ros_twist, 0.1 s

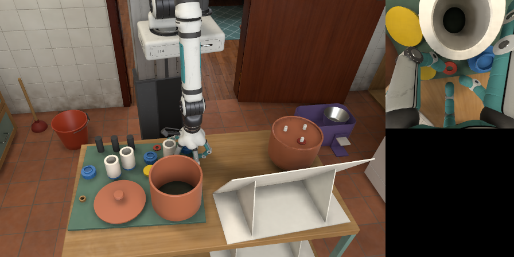R 480 -12 31, 0 0 -100, -26 96 0, 35, tips 0 -26 132, 113 -37 129, 15 21 132, -15 21 132, -113 -37 129. Base. Camera 1265 -246 922, -71 21 -67, 28 96 1

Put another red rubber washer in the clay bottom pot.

twist: {linear: {x: 0.003, y: 0.003, z: -0.069}, angular: {x: 0.00, y: 0.00, z: 0.00}}
gripper: {position: 0.035}
thumb: {thumb_x: 0.000, thumb_y: 0.000, thumb_z: 0.000}
index: {index_x: 0.000, index_y: 0.000, index_z: 0.000}
middle: {middle_x: 0.000, middle_y: 0.000, middle_z: 0.000}
ring: {ring_x: 0.000, ring_y: 0.000, ring_z: 0.000}
little: {little_x: 0.000, little_y: 0.000, little_z: 0.000}
cmd_vel: {linear: {x: 0.000, y: 0.000}, angular: {z: 0.00}}
